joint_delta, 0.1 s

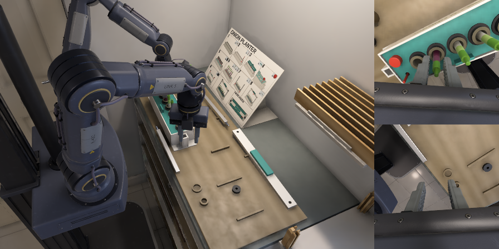R joints -16 12 -1 111 -21 65 -34, 382 -179 213, -1 0 -100, 86 -51 0, 38. L joints 4 26 15 109 -33 54 0, 424 185 129, 0 0 -100, -51 -86 0, 23. Torso joints 582. Base. Camera 144 -745 854, 28 67 -69, 93 -38 0

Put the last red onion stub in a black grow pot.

L496475510483520539485500 B500500500
